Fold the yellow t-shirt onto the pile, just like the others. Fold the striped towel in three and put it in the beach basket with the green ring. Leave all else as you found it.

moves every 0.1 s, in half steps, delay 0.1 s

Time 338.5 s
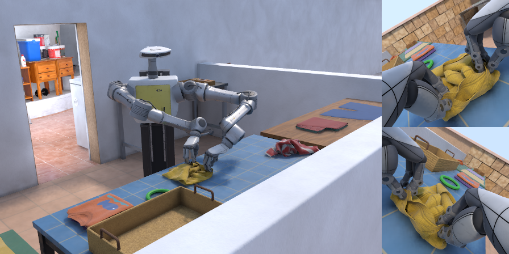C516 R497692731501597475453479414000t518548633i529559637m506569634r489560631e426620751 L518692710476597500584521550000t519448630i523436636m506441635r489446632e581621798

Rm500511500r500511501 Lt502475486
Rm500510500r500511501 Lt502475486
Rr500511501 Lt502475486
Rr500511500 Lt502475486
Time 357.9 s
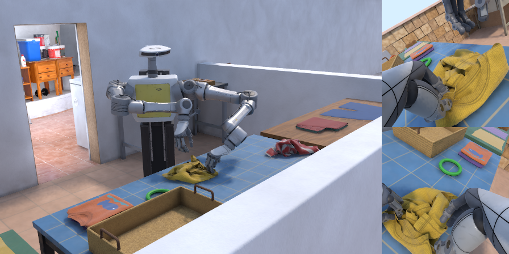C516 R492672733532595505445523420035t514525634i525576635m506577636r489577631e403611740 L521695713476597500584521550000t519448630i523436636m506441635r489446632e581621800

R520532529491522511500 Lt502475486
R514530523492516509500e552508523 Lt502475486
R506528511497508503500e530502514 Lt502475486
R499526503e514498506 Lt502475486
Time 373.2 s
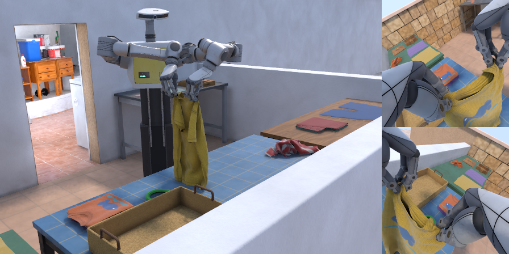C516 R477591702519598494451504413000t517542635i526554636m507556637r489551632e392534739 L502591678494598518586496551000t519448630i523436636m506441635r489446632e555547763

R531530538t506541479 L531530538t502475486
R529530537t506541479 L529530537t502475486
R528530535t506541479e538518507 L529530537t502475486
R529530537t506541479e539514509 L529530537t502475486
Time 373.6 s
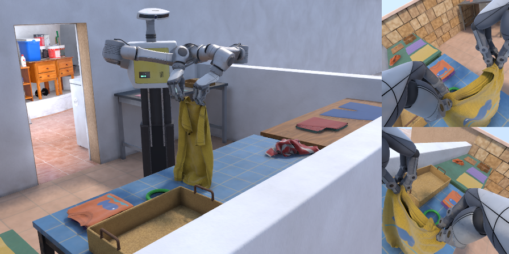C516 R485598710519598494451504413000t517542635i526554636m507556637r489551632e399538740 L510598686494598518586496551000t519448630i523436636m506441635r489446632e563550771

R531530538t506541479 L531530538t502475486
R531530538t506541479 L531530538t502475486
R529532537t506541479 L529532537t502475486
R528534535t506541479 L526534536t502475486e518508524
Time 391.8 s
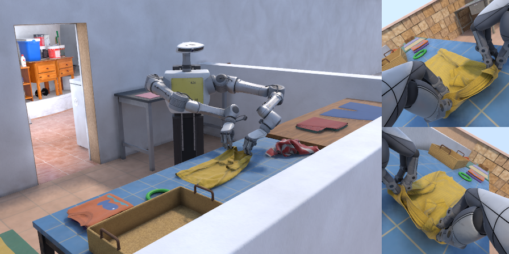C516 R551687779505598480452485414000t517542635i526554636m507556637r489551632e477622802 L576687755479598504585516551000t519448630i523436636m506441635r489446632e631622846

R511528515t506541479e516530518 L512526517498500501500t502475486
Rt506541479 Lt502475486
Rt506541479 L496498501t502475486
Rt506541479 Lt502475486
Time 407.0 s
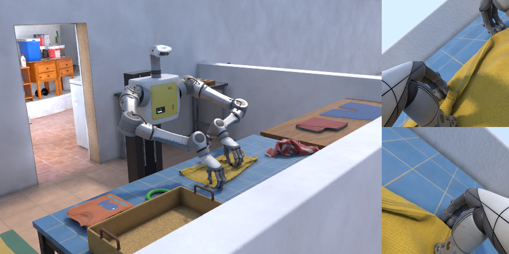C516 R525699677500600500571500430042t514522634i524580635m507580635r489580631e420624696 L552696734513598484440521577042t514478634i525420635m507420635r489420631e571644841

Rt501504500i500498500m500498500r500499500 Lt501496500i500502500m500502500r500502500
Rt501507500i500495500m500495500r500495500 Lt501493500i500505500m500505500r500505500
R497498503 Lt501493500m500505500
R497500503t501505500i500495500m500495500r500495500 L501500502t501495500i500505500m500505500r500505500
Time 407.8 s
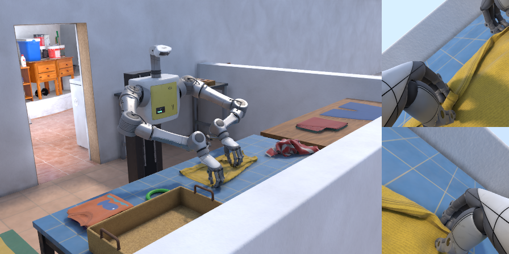C516 R525699677500600500571500430024t515531634i524571635m506570635r489571631e419625696 L553696734513598484440521577023t515468634i525429636m506429635r489429631e571644841

Rt501505500i500495500m500495500r500495500 L500500500t501496500i500505500m500505500r500505500
R497500503t501505500i500495500m500495500r500495500 Lt501496500i500506500m500505500r500505500
R497500503t501505500i500495500m500495500r500495500 Lt501495500i500506500m500505500r500505500
R497500505t501505500i500495500m500495500r500495500 Li500506500m500505500r500505500
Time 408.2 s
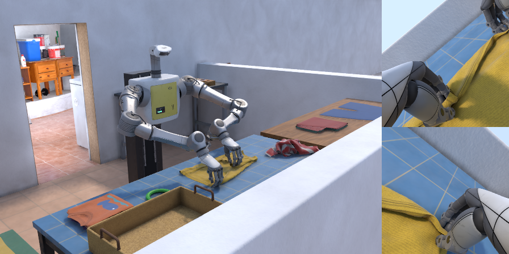C516 R524699677500600500571500430014t516535635i525566636m506565635r489566631e419625696 L553697734513598484440521577013t516464634i525435636m506435635r489434631e571644841

R497500505t501505500i500495500m500495500r500495500 Lt501495500i500506500m500506500r500505500
R497500503t501505500i500494500m500495500r500495500 Lt501495500i500506500m500506500r500505500
R497500503t501506500i500494500m500494500r500495500 L501500502t501495500i500507500m500506500r500506500
R497500503t501506500i500493500m500494500r500495500 Lt501494499i500508498m500506499r500506500
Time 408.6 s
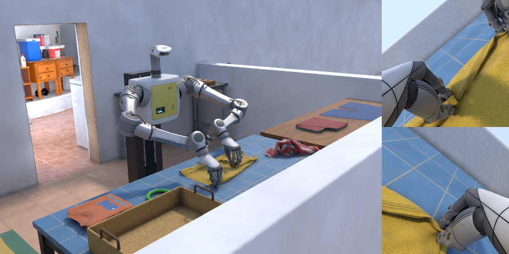C516 R524699678500600500571500430003t517540635i525559636m507559636r489559631e419625696 L553697734513598484440521577002t517460635i525441637m507441636r489441632e571644841

R497500503t501507499i500493498m500494499r500495500 Lt501493499m500507499r500506500
R497502503t501510497i499493498r500495500 Lt501490497i498507498m500504498r500505499
R497502503t503526490i496485494m499491495 Lt503473490i496513495m499508496
Rt505539481i494479490m499487493 Lt505460481i494520490m499512493
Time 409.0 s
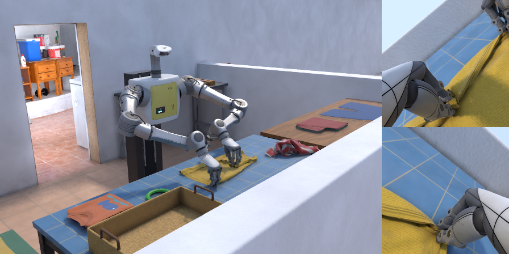C516 R524699678500600500571500430000t517540636i525555636m507556637r489553632e418625696 L553697734513598484440521577000t517461636i526445636m507445636r489448631e571644841

Rt506543478i494476488m499486492 Lt506457478i493524488m499513493
Rt506542478 Lt506457478
R499500503t506542478 Lt506458478
Rt506542478m496487493 Lt506458478
Rt506542478 Lt506458478
R495496504497500499500t506541479 L497496505t506458478
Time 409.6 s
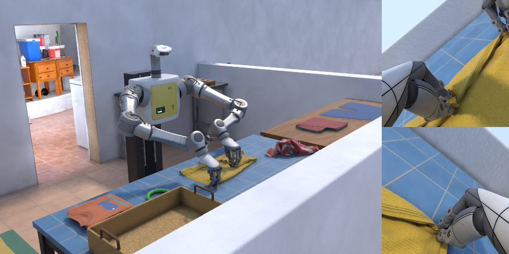C516 R524699678500600500571500430000t517542635i526555636m509556636r489551631e418625696 L553697734513598484440521577000t517459635i526445636m510445636r489449631e571644841

R492486507492500494500t506541479 L495486510495500497500t506458478
R489478510488500489500t506541479 L494480513492500494500t506458478
R487474513487500487500t506541479 L492476515492500494500t506458478
R489474512490500489500t506541479 L492478515492500494500t506458478
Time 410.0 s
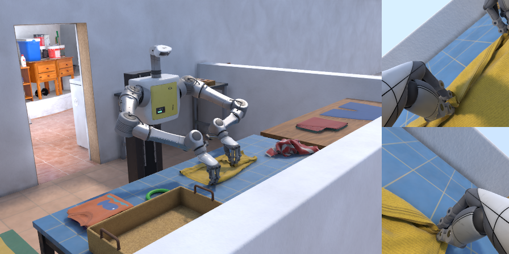C516 R522696679504600495571494430000t517542635i526555636m509556636r489551631e415625695 L552695735515597481440524577000t517459635i526445636m509445636r489449631e572644843

R489478510490498489500t506541479 L492478513492500494500t506458478
R492482509491498492500t506541479 L495482510t506458478
R496490506t506541479 L497490505497500499500t506458478
R499496503499500498500t506541479 Lt506458478
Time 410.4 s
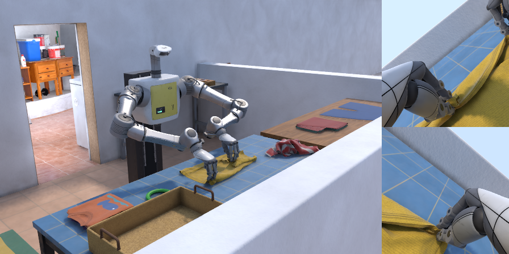C516 R520692681512599488571483432000t517542635i526555636m509556636r489551631e409627695 L551690737518595476441530575000t517459635i526445636m509445636r489449631e572645845

Rt506541479 Lt506458478
Rt506541479 Lt506458478
Rt506541479 Lt506458478
Rt506541479 Lt506458478
Rt506541479 Lt506458478
Rt506541479 Lt506458478
Rt506541479 Lt506458478
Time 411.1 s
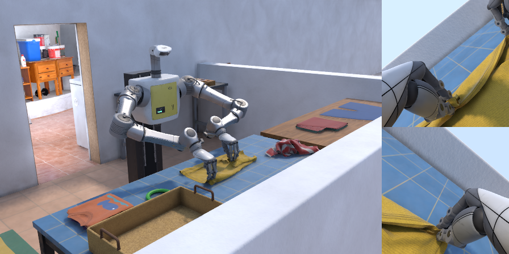C516 R520692681513598488571482432000t517542635i526555636m509556636r489551631e409627695 L551690737518595476441531575000t517459635i526445636m509445636r489449631e572645845

Rt506541479 Lt506458478
Rt506541479 Lt506458478
Rt506541479 Lt506458478
Rt506541479 Lt506458478
Rt506541479 Lt506458478
Rt506541479 Lt506458478
Rt506541479 Lt506458478
Rt506541479 Lt506458478
Rt506541479 Lt506458478
Rt506541479 Lt506458478
Rt506541479 Lt506458478
Rt506541479 Lt506458478
Rt506541479 Lt506458478
Rt506541479 Lt506458478
Rt506541479 Lt506458478
Rt506541479 Lt506458478
Rt506541479 Lt506458478
Rt506541479 Lt506458478
Rt506541479 Lt506458478
Rt506541479 Lt506458478
Rt506541479 Lt506458478
Rt506541479 Lt506458478
Rt506541479 Lt506458478
Rt506541479 Lt506458478
Rt506541479 Lt506458478
Rt506541479 Lt506458478
Rt506541479 Lt506458478
Rt506541479 Lt506458478
Rt506541479 Lt506458478
Rt506541479 Lt506458478
Rt506541479 Lt506458478
Rt506541479 Lt506458478
Rt506541479 Lt506458478
Rt506541479 Lt506458478
Rt506541479 Lt506458478
Rt506541479 Lt506458478
Rt506541479 Lt506458478
Rt506541479 Lt506458478
Rt506541479 Lt506458478
Rt506541479 Lt506458478
Rt506541479 Lt506458478
R496496506497500499500t506541479 L499498504499500498500t506458478
R488492514494500494500t506541479e487502500 L497498509497500497500t506458478
R480488523491500490500t506541479 L492498515494500494500t506458478e501506508
R475488527490502489500t506541479 L490498516492500494500t506458478e501506510
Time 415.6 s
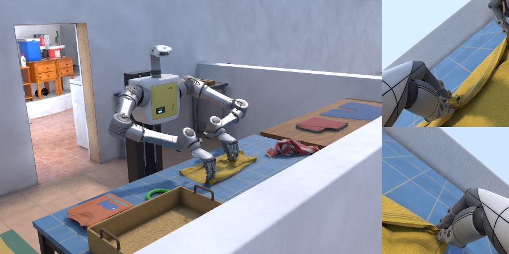C516 R520691682514598486570480432000t517542635i526555636m509556636r489551631e407627695 L551690737519595475442532575000t517459635i526445636m509445636r489449631e572645846

R474488525490502489500t506541479 L492498515492500494500t506458478
R476490524490500489500t506541479 L494500513494500494500t506458478
R476492524490500489500t506541479 L494500513494500494500t506458479
R474500525488500489500t506541479 L492502513492500494500t506458479
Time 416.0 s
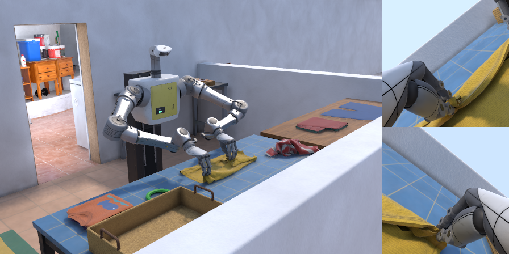C516 R514688687524595477568467434000t517542635i526555636m509556636r489551631e401630696 L549690740524592469444539573000t517459635i526445636m509445636r489449631e572647848

R474504525488500489500t506541479 L490504516492500494500t506458479
R477508526487500487500t506541479 L490506516492500494500t506458479
R477508526489500487500t506541479 L492504515492500494500t506458478
R477510526489500487500t506541479e476526510 L490506516494500494500t506458478
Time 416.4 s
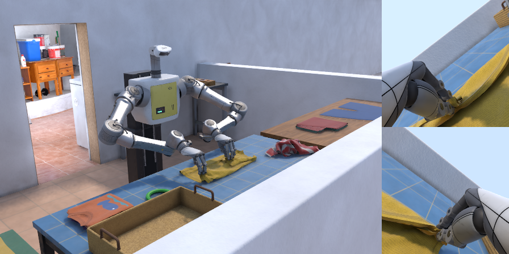C516 R509689692532590469564456437000t517542635i526555636m509556636r489551631e394636698 L548691743528589464445546570000t517458635i526445636m509444636r489449631e571650851

R476512523487500487500t506541479 L490506516494500494500t506458478
R480520521486500488500t506541479 L490510514491500492500t506458478
R481524521485500486500t506542479 L492512515489500493500t506458479
R483526518485500486500t506542478 L492514515489500493500t506458479
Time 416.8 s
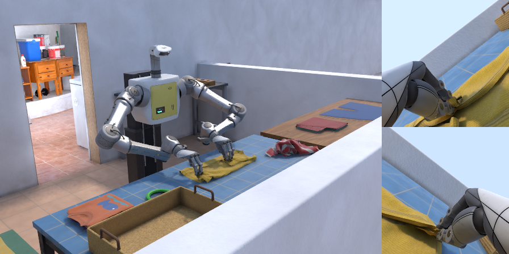C516 R505692696540583461559444442000t517542635i526555636m509556636r489551631e390642701 L546693746533585459448553567000t517458635i526445636m509444636r489449631e570654853

R484522516487500487500t506541478 L494512514492500494500t506458479
R491512511t506542478 L494506508t506458478m496514493
Rt506542478 Lt506458478e501496496
Rt506542478 Lt506458478
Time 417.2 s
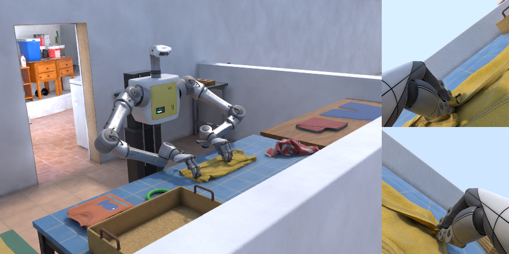C516 R503696698546577455555436446000t517542635i526555636m509556636r489551631e387650704 L545695747535582455450557565000t517458635i527444636m507444637r489449631e569658856

Rt506542478 Lt506459478
Rt506542478 Lt506459478
Rt505539480i494478490m497488494r500501500 Lt505461480i492523489m500512493r500499501
Rt502524489i497490495m498497496r500507501 L501496502t502477489i496509496m500503496r499493501
Rt499501497i499507499m498509499r500514500 Lt499500497i499494499m500490499r500486501
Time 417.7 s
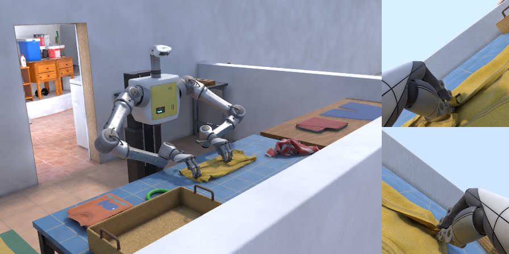C516 R503696698546577455555436446000t517542635i525555636m509555636r489552631e387650704 L545695747535582455450557565000t517457635i527444636m507445636r489448631e569657855

R501496502t498489499i500515500m499514500r500517500 L499494503t498512499i499491498m499484500r500483500
Rt498486499i499518500m498514500 L499494503t498515500i499485499m500486500
R499494503t498487501i500512500r500507500 Lt498514501i499487500r500493499
Rt499495500i500503499m499503500 L501496502t499505501i499494501m500498500
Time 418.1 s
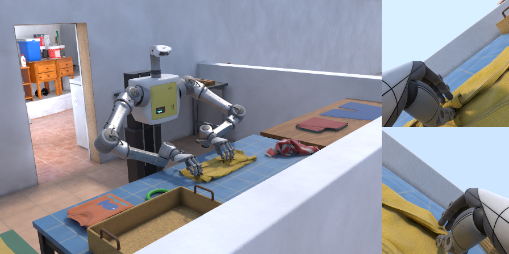C516 R503696698546577455555436446022t516532634i525571636m507570635r489569632e387649704 L545694747535582455450557565022t515468634i525432635m506429635r489431632e569657855

Rt500499500 L501494502t500500501m500501500
R501496502t500501500i500498500 L499494503t500498500m500501500
R501494502 L499494503i500501500
hold
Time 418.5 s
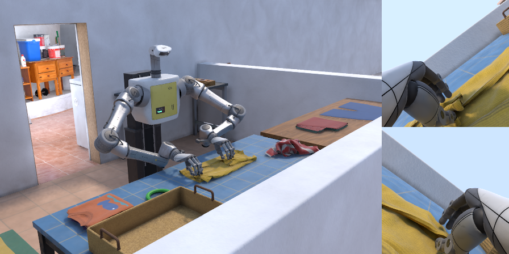C516 R503695698546577455555436446025t515530634i525571635m506571635r489571631e387649704 L545693747535582455450557565025t515470635i525429636m506429635r489429631e569657855

hold
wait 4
R492496507499498498500 L496494506
R485494513 L492488509
R484494516 L489486512
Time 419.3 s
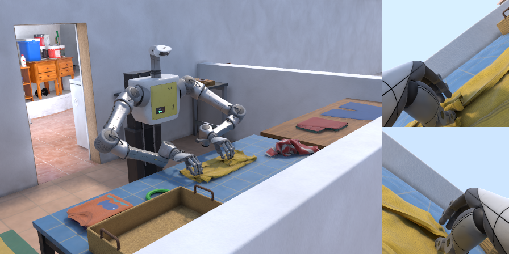C516 R503695698546577455555436446024t515531634i525571635m506571635r489571631e386649704 L545693747535582455450557565024t515469634i525429636m506429635r489429631e569657855

R487494517e497496499 L490486514
R487494517 L491488511
R486492515501498502500 L493486511500502500500
R487480511502490506500 L497476509505508503500
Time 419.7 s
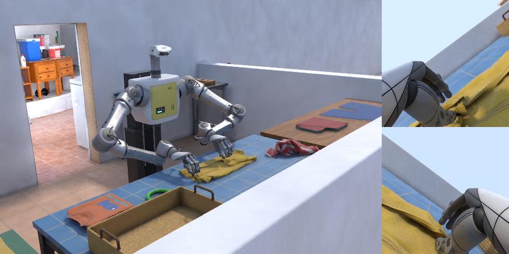C516 R499694702547576455555436447024t515531634i525571635m506571635r489571631e384648704 L542690750535582455450557565024t515469634i525429636m506429635r489429631e569657856

R487466506506482511500 L502462506510516505500e528450510
R489460506509478514500 L504458505513520506500e533436512
R491460505511476515500 L504458505513520508500e530436515
R491458505511476515500 L504456505513520508500e526436515
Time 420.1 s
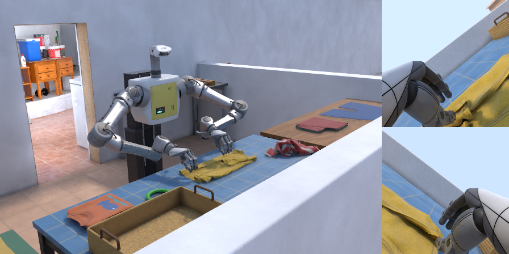C516 R497689703546580462563440450024t515531634i525571635m506571635r489571631e379638702 L542685751530585456454553571024t515469634i525429636m506429635r489429631e574648858

R489458506511476515500 L504456505513520508500e526432517
R489458506509476514500 L504458507513520508500
R491460505509476514500 L506458504513520508500
R496462508504476518500 L505462496516522503500
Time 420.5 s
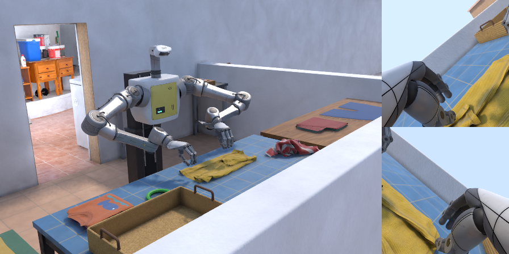C516 R494680705541588478579453460024t515531634i525571635m506571635r489571631e373622700 L543676752517591463464541584024t515469634i525429636m506429635r489429631e580634862

R501464510499474521500 L506464486518524498500
R503466510497472522500 L506466481520526496500
R502466508497472522500 L508468480522526495500
R501466510497472522500 L507468483522526495500
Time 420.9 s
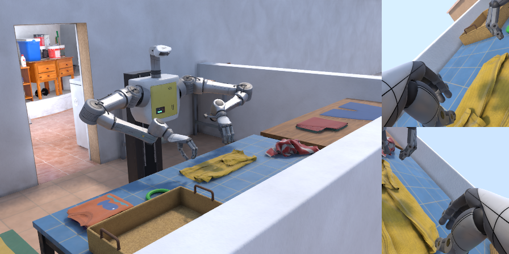C516 R494674706531594485591466476024t515531634i525571635m506571635r489571631e373607700 L544669749512595473479529593024t515469634i525429636m506429635r489429631e583618860

R502466512495474523500e516460497 L505466484520526498500e495410472
R502466512495474523500e538420500 L505466482520526498500
R500470513497472522500 L506466481520524496500
R502466508495472523500 L507468483520524496500
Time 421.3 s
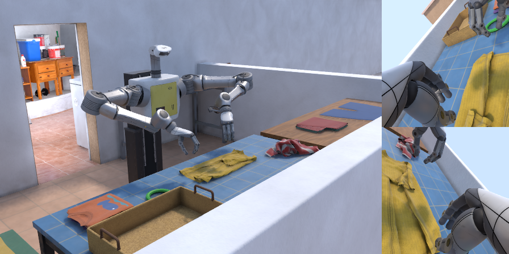C516 R494667709518598488598481496024t515531634i525571635m506571635r489571631e378594699 L545662745510598486499514599024t515469634i525429636m506429635r489429631e582599855

R504468511495472525500 L505468484520526496500
R502466512495472525500 L505466482520526496500
R502466512495474523500e555416520 L505466482522524495500
R502466512495474523500e554432518 L505468484522524495500
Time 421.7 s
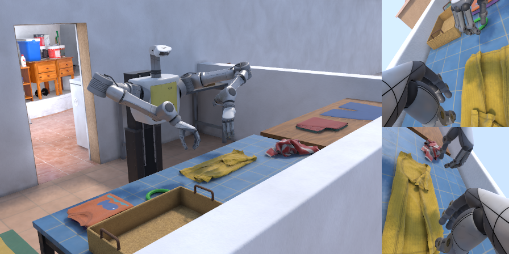C516 R494662710506599487599496515024t515531634i525571635m506571635r489571631e387574702 L546657742512599497516501599024t515469634i525429636m506429635r489429631e577582847

R502468512495472525500e556442518 L505468482520526496500
R504468513495472525500e556452516 L505468482520526496500
R505470515495472523500e552464512 L503470484522526495500
R503468516495472523500 L503470484522526495500
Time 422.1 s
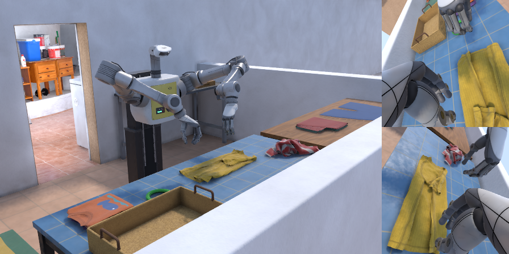C516 R494654712491598483592514537024t515531634i525571635m506571635r489571631e397561706 L548649737516598511536484592024t515469634i525429636m506429635r489429631e570573838

R501470515495474525500 L503470482520526496500
R502470514495474525500 L503470482520526496500
R502470514497472522500 L503470482522526495500
R502470514497472522500 L503470482522526495500
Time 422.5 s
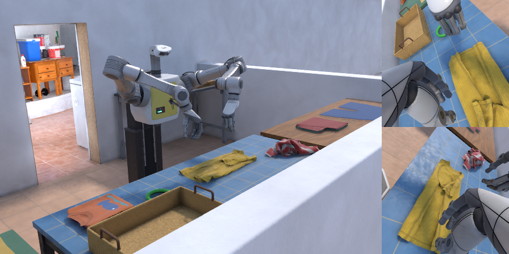C516 R494648714479595477579530553024t515531634i525571635m506571635r489571631e406556708 L549643734523595522552469579024t515469634i525429636m506429635r489429631e565573827

R502472514497474522500 L503470484520524496500
R501482510496484514500 L502482493511514496500
L500492500
hold
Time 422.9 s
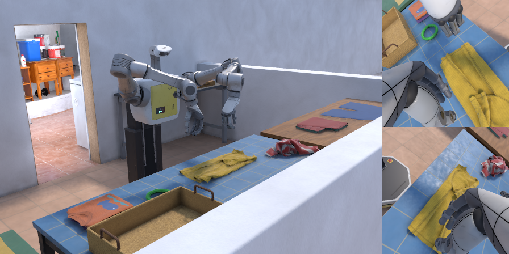C516 R494643716471591470563541565024t515531634i525571635m506571635r489571631e413554709 L550638730529591530563458565024t515469634i525429636m506429635r489429631e558574817

L499498504500500500500
R501498502
R501502502502500499500t500498500i500502500m500502500r500503500 L497504499t500502500i500499500m500499500r500498500
R492522502507500496500t499494500i500506500m500505500r500506500e495514491 L477526480497500503500t499505500i500495500m500495500r500495500e486518477
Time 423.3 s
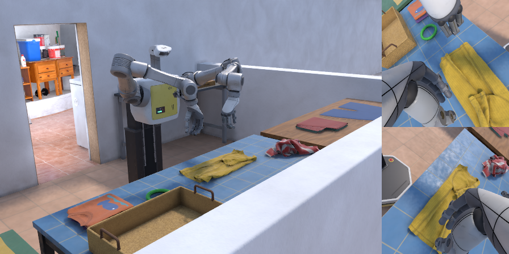C516 R494643716471591470563542565024t515531634i525571635m506571635r489571631e413554709 L550637730529591530563458565024t515469634i525429636m506429635r489429631e558574816

R485542501513500489500t499491500i500508500m500508500r500509500e480528483 L454550460494500506500t499508500i500492500m500492500r500491500e479532463
R480554498516500484500t499493500 L442562450492500507500t499507500i500493500m500493500e477544455
R480556498516500484500 L441562448490500508500e477548455
R481556500516500484500 L442562450490500508500i500498500m500498500e473550456
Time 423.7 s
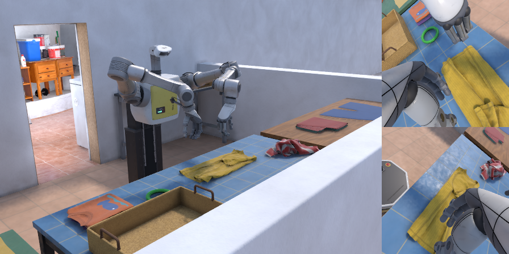C516 R492651716477595477566532568039t514523634i525578635m506579635r489579632e409559706 L542647723526593527565462566038t514476634i525422636m506422635r489421631e555579810

R484554501516502484500 L443562453490500508500
R484554501514502485500 L443562453490500508500
R484554501514500485500 L442562451490500509500
R481554500516500484500 L442562450490500509500
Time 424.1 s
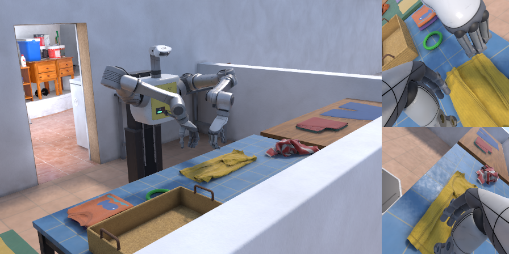C516 R489663716488599489569516571041t514522634i525579635m506580635r489580632e402569702 L530661711521595521567470568042t514478634i525420636m506420635r489420631e549589801

R480556498516500484500e476552485 L443562449490500508500e452558455
R481556500516500484500 L442562450490500508500e443560455
R484556501516500484500 L442562450490500508500e438564457
R484554501516500484500 L442562451490500508500e428568458
